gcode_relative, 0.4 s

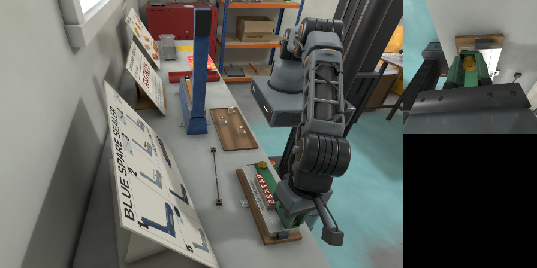R 270 584 59, 0 1 -100, 98 21 1, 23. Base. Camera 514 857 511, -9 -79 -61, -100 9 3

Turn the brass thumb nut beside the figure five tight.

G91 G1 X0.4 Y0.5 Z-0.1 A0.0 B0.0 C-3.5 S34.2
